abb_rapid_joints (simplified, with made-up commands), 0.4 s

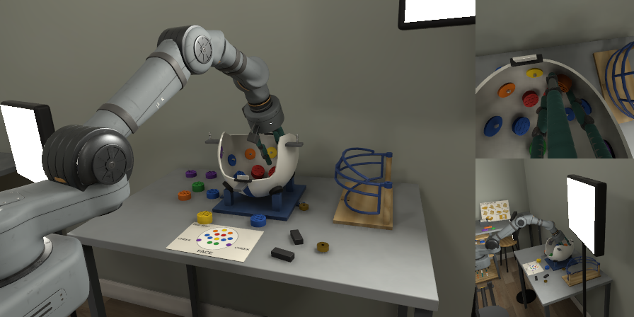R joints 22 -10 51 64 -7 41 -60, 812 -186 123, 50 -7 -86, 47 -81 34, 54. Torso joints 672. Base. Camera -196 -488 437, 88 38 -29, 38 -92 -7
MoveAbsJ [22.4,-9.5,50.7,64.1,-6.6,40.7,-60.3], v10, fine, tool0;
g_MoveTo 54.1;
Set_torso [671.8];
Set_base [0.0,0.0,0.0];

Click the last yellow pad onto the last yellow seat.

MoveAbsJ [22.0,-10.1,44.5,71.8,-7.6,38.7,-56.8], v80, fine, tool0;
g_MoveTo 56.3;
Set_base [0.0,-0.1,0.0];
